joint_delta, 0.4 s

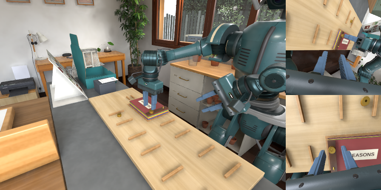R joints 61 51 -58 105 -106 102 39, 456 -258 88, 2 0 -100, 14 -99 0, 40. L joints 66 37 -68 122 -103 55 89, 389 -38 170, 13 -76 -64, 11 -63 77, 30. Torso joints 432. Base. Camera 809 232 423, -49 -76 -43, -84 55 -1

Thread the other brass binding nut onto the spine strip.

R522497487434502489274500
